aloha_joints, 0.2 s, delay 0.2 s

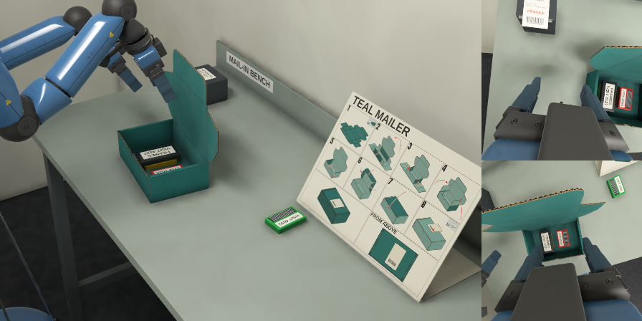R joints -24 17 111 -8 -105 16, 545 -40 269, 39 3 -92, 8 -100 0, 80. L joints 2 -5 114 -3 -76 5, 520 238 164, 55 6 -84, 11 -99 0, 80. Torso joints 833. Base. Camera 201 -1545 1055, 28 79 -54, 94 -33 1
[0.029, -0.085, 1.986, -0.044, -1.321, 0.081, 0.85, -0.419, 0.290, 1.936, -0.136, -1.837, 0.280, 0.85, 0.833, 0.000, 0.000, 0.000]

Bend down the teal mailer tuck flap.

[0.043, -0.094, 1.991, -0.044, -1.291, 0.073, 0.85, -0.498, 0.432, 1.857, -0.186, -1.818, 0.297, 0.85, 0.833, 0.000, 0.000, 0.000]
